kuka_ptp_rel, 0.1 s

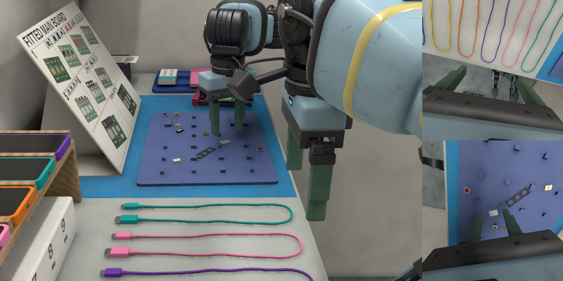R joints 115 43 -75 113 89 -102 -46, 469 -186 46, -1 -1 -100, 90 43 -1, 45. L joints 137 54 -83 124 109 -101 72, 404 226 142, 0 0 -100, 0 -100 0, 110. Torso joints 338. Base. Camera 537 722 426, -3 -91 -41, -100 4 0

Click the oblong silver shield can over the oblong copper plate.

R: PTP_REL {A1 -0.51, A2 0.34, A3 -0.19, A4 -0.02, A5 -0.54, A6 0.39, A7 -0.44}
L: PTP_REL {A1 0.01, A2 -0.05, A3 -0.01, A4 -0.01, A5 0.01, A6 0.00, A7 0.03}
